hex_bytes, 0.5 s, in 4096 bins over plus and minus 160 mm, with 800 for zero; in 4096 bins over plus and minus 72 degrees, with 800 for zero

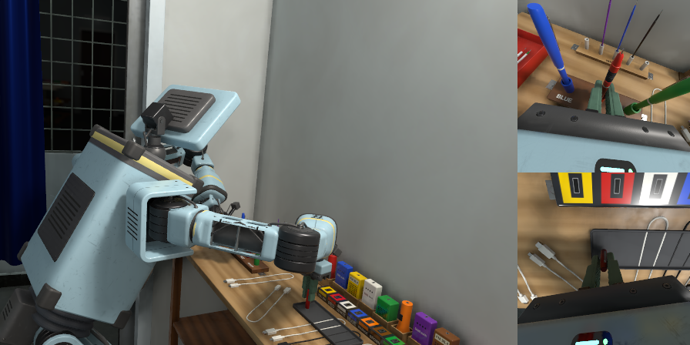R 208 632 1262, 0 100 0, 65 0 -76, 14. L 19 601 1586, 65 56 51, 61 1 -79, 9. Base. Camera 678, 2 21 98, 100 -9 0

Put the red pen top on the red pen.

7FE7FF73E800800800FFF800800800800800800FFF800800800
